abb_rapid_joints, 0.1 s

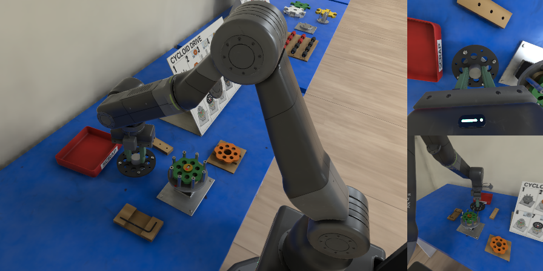R joints -6 45 79 0 57 74, 606 -10 71, 0 0 -100, -93 -36 0, 29. Torso joints 414. Base. Camera 220 444 736, 27 -67 -69, -89 -45 9
MoveAbsJ [-5.8,44.8,78.5,0.0,56.7,74.4], vmax, fine, tool0;
g_MoveTo 29.2;
Set_torso [414.4];
Set_base [0.0,0.0,0.0];

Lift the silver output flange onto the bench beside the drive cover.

MoveAbsJ [-5.8,45.6,78.9,0.0,55.4,74.4], vmax, fine, tool0;
g_MoveTo 0.0;
Set_base [0.0,0.2,0.0];
